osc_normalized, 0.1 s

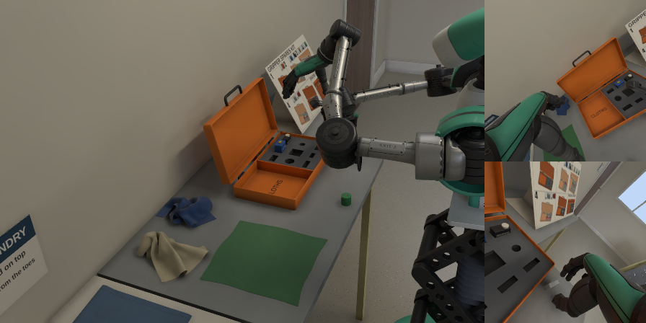R 478 -350 894, 2 0 -100, 20 -98 0, 35, tips 15 22 124, 24 72 125, 6 72 126, -10 40 66, -21 39 60. L 495 -53 1185, 1 -1 -100, -100 0 -1, 96, tips 15 12 123, 21 -106 124, 4 -106 125, -13 -107 122, -28 -104 102. Base. Camera 25 1323 1838, 39 -77 -51, -91 -42 -6

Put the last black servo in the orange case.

[-0.054, -0.009, -0.018, 0.010, -0.002, -0.054, 0.28, 0.000, 0.000, 0.000, 0.000, 0.000, 0.000, 0.000, 0.000, 0.000, 0.000, 0.000, 0.000, 0.000, 0.000, 0.000, 0.000, 0.000, 0.000, 0.000, 0.000, 0.000, -1.00, 0.000, 0.000, 0.000, 0.000, 0.000, 0.000, 0.000, 0.000, 0.000, 0.000, 0.000, 0.000, 0.000, 0.000, 0.000, 0.000, 0.000, 0.000]
